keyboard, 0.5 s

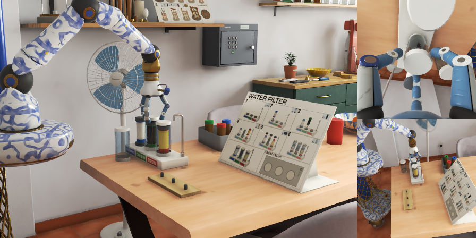R -106 351 1732, 0 100 0, -97 0 -23, 60, tips 0 -38 147, 34 19 146, -33 19 147. Base. Camera 519, 0 20 98, 100 0 0

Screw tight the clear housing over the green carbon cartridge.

> r1 e18 x22 thumb 0 19 -6 index -23 -13 -9 middle 21 -12 -10
